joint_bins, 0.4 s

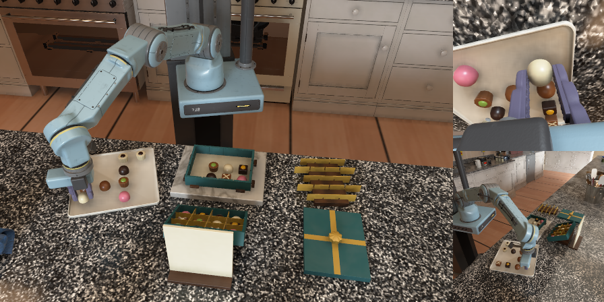R joints 28 64 -10 49 -13 81 -63, 653 -362 39, 0 0 -100, 7 -100 0, 26. Torso joints 578. Base. Camera 1369 -103 761, -75 11 -65, 14 99 0

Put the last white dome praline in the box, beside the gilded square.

102 90 116 184 143 107 156 72 128 128 128 128
